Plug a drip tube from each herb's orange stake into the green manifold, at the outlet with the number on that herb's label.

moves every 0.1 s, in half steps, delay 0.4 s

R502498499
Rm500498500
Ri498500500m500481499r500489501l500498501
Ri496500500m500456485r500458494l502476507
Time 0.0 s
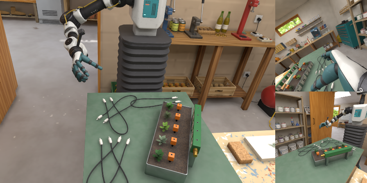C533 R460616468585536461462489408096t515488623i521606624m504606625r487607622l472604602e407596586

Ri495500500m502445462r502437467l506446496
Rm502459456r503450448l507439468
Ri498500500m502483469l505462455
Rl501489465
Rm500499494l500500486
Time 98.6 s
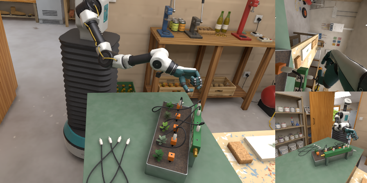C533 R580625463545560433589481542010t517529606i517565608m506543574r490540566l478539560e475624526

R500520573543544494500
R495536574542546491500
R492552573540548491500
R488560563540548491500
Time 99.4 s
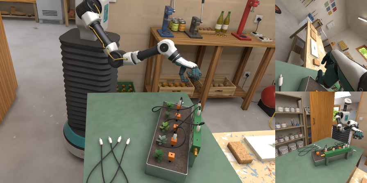C533 R579634490521592466590468470010t517529606i517565608m506543574r490540566l478539560e483633545

R483546516543546487500
R482548511541546487500
R483550508539544486500
R482556503534540489500
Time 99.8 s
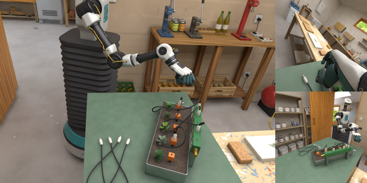C533 R577645498522596484576473440010t517529606i517565608m506543574r490540566l478539560e481637550

R485558500527534491500
R489552501518522495500
R493540502509512496500
R495522503
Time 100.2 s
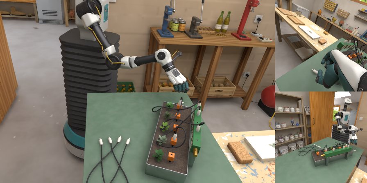C533 R574655501529596505551489415010t517529606i517565608m506543574r490540566l478539560e478640551

hold
hold
hold
hold
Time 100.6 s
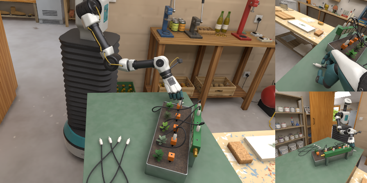C533 R572666501535593513535500406010t517529606i517565608m506543574r490540566l478539560e475642551

R500496500
hold
R500496500
hold
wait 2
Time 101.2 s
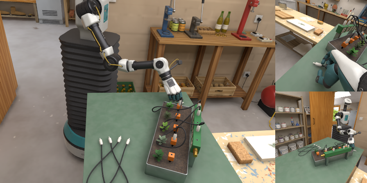C533 R572667501535593513534500406010t517529606i517565608m506543574r490540566l478539560e475642551

R508494494500492500500
R518492489500486500500
R518494487500486500500
R513498491500488500500
R506498495
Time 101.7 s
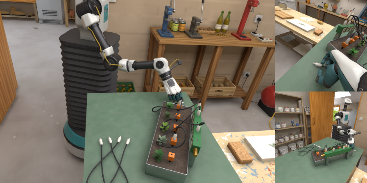C533 R572667501535593513535500406010t517529606i517565608m506543574r490540566l478539560e475642551

hold
hold
hold
hold
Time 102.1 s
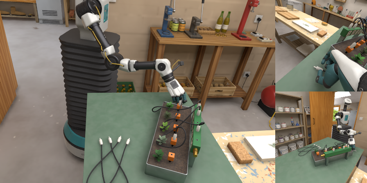C533 R576667498533593516543500410010t517529606i517565608m506543574r490540566l478539560e477639548

R499498504
hold
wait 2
R500510500
R501522498
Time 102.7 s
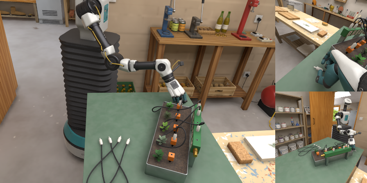C533 R576667498533593516543500410010t517529606i517565608m506543574r490540566l478539560e477639548

R501526498500502500500
R498520499
R498512501
R498510501
R499504502
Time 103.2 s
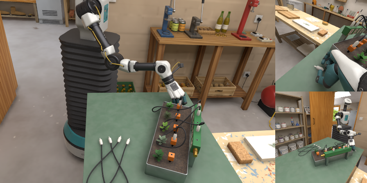C533 R576671498533593516543500410010t517529606i517565608m506543574r490540566l478539560e478639549

R499502502
hold
hold
hold
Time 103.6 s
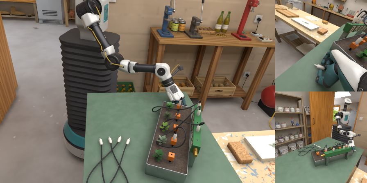C533 R576674497534593516543500410010t517529606i517565608m506543574r490540566l478539560e477639549

Rt500505500i500495500
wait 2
Ri501495500
hold
Rt500498500i501495500
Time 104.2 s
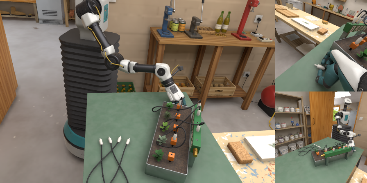C533 R576674497534593516543500410007t517531606i518563608m506543574r490540566l478539560e478639549

Rt500503499i500496498
Rt501512494i502488493m500500497r500500497l501500498
Rt503521489i504482488
R497500503t503522487i505481487m500500497r500500497l501500497
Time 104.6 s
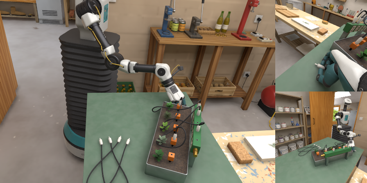C533 R576674497534593516543500410002t518533606i519559608m506543574r490540566l478539560e478639549

Rt503519489i504483489m500500497r500500497l501500497
Rt502521487i504481487m500500497r500500497
Rm500500497r500500497l500500498
Rm500500497r500500497l500500498
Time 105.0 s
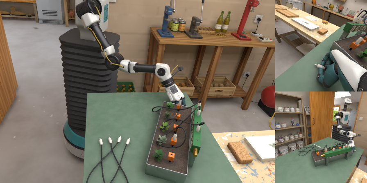C533 R576674497534593516543500410000t518535605i519556607m506543571r490540564l479539558e478639549

Rm500500497l500500498
R499498502t503520487m500500497r500501497l500501498
R499486502
R499468504498498499500m500501498l500501499
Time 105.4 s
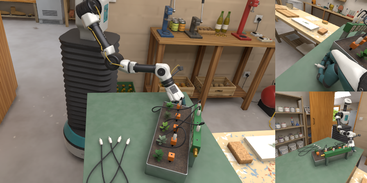C533 R576674498534593516543500410000t518536605i519557607m507543568r490540560l479539555e477639549

R495442509492492500500t503519489i504482488m500501498r499501499l500501499
R489428518485484502500t502514492i503485491m500501498r499501498l500501498
R479428523474474505500t501510495i502489494m500501498
R471436527467466505500r500501499l500501499
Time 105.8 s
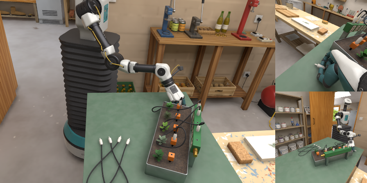C533 R576673498533593516543500410000t518536605i519557607m507544564r490541557l479540552e478639549

R468446524465460506500t502512493i503487492r500502500
R466450515464460508500t502515492i503486491m500500501
R468448503466458509500t502517490i503484489r500501500
R469446493468458510500t502513493i503487492
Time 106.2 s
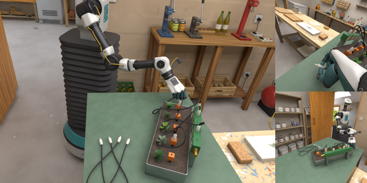C533 R573661500530595508554490417001t518535606i519557607m507545562r490542555l478541551e474642550

R471438483468456510500t502510495i502490494m500500499
R473436478470456510500t501509496i501491495
R474436474472454511500m500500499
R473440469472454511500m500500501
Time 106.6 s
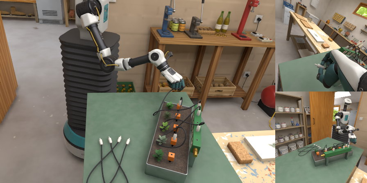C533 R567651502525597492576476439000t518535605i519557607m507545563r490543556l478542550e468644546

R475448466472454511500t501511494i502490494
R475460464469456512500t502510495
R476470460468456510500i502491495
R475482457468458510500t502512494i503489494
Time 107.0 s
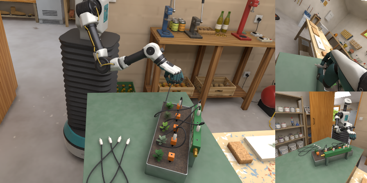C533 R562639496522595479592472471001t517535606i518557607m507545562r490543556l478542550e463639533

R475496449467460507500t502514492i503487492
R476506445465460505500t502516491i500485490
R478514438462460502500t504518489i498484489
R482516432461462499500t504520487i503481487
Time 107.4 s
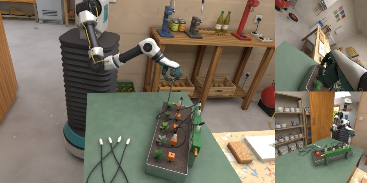C533 R557633488523591466597477506001t518535606i519557607m506545563r490543556l478542550e455631520

R488516426459466497500t504521486i504481486
R494510421459468492500t503521487
R500500421460470488500t503519489i504482488
R506492423462474487500t502519488
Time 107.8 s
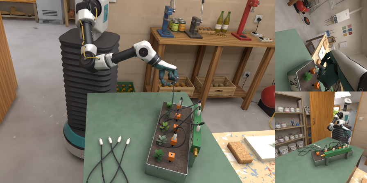C533 R553634475532582452592486537000t518535605i519556607m506545563r490543556l478542550e445624511

R516484432465480484500t502516491i503485490m500500499
R521484442468482482500t501511494i502488493r500500499
R527488451470484481500t501509496i501491495
R530498461473486480500
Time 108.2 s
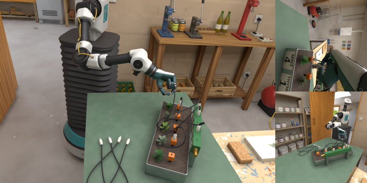C533 R553636459548564440581495559000t518536605i519556607m507545563r490543556l478542550e442619507

R528516475478490483500i499491494
R521530485483494487500
R511536497
R504532501495498496500
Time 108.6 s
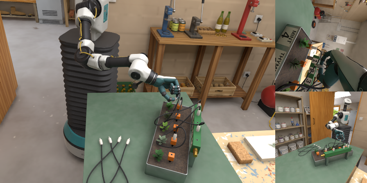C533 R557633447560547435574499568001t518535606i521556608m507545562r490543555l478542550e446617507

R499518504t501511495i502490495m500500501r500500501
Rt502513493i503488493
Rt502515492i503486492
Rt502517491i503484490
